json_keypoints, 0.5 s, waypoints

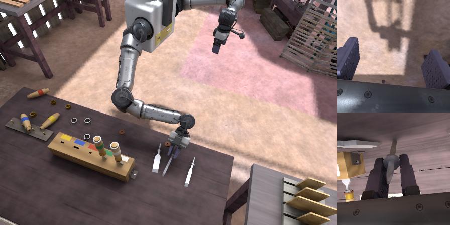R 513 -620 60, 3 -78 -62, 100 4 0, 20. L 449 2 277, 0 0 -100, 0 -100 0, 94. Base. Camera 678 -1064 983, -26 56 -79, 87 49 6
{"right": {"points": [508.6, -526.2, 134.7, 492.6, -621.2, 60.5, 532.5, -619.5, 60.5]}, "left": {"points": [448.8, 2.5, 396.6, 448.8, -54.5, 276.6, 448.8, 59.5, 276.6]}, "base": [0.0, 0.0, 0.000]}

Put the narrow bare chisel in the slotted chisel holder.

{"right": {"points": [508.5, -527.8, 140.6, 497.4, -623.6, 67.5, 527.3, -622.3, 67.5]}, "left": {"points": [448.7, 2.4, 396.6, 448.7, -54.6, 276.6, 448.7, 59.4, 276.6]}}
